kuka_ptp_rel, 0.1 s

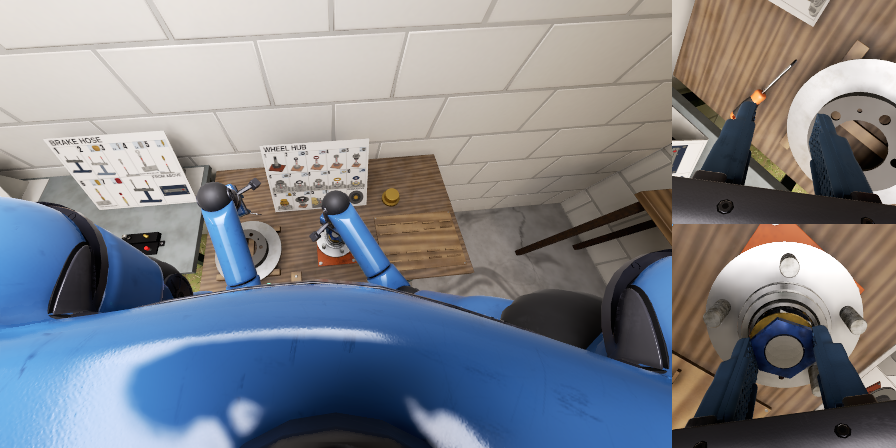R joints -39 6 100 0 -106 69, 384 30 152, 0 0 -100, 50 86 0, 45. L joints 21 -8 129 0 -97 100, 425 351 247, 39 16 -91, -77 -48 -41, 44. Torso joints 823. Base. Camera 88 5 917, 40 3 -92, 8 -100 0

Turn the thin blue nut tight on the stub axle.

R: PTP_REL {A1 -0.01, A2 -0.01, A3 0.00, A4 -0.03, A5 0.04, A6 12.42}
R: GRIP(36.2)
L: PTP_REL {A1 -0.06, A2 -0.01, A3 0.03, A4 -0.04, A5 -0.01, A6 0.04}
